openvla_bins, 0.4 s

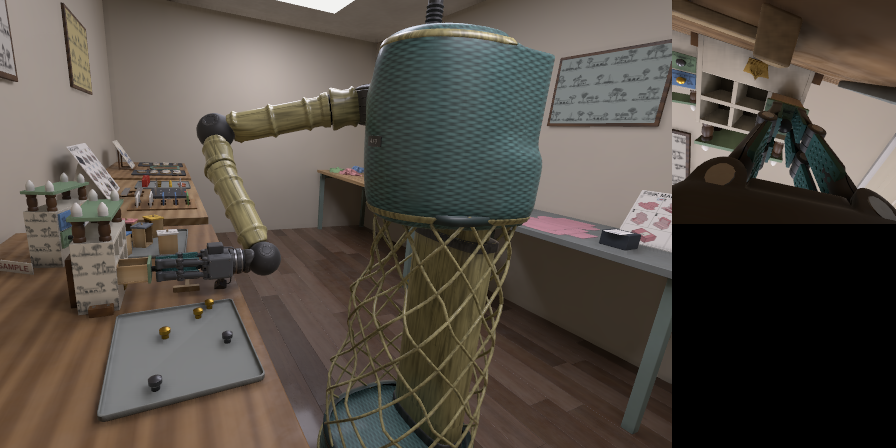R -394 101 800, -90 5 -42, 42 25 -87, 15. Base. Camera 394, 6 -97 -25

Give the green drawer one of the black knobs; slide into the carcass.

125 129 127 128 128 128 0 128 128 128
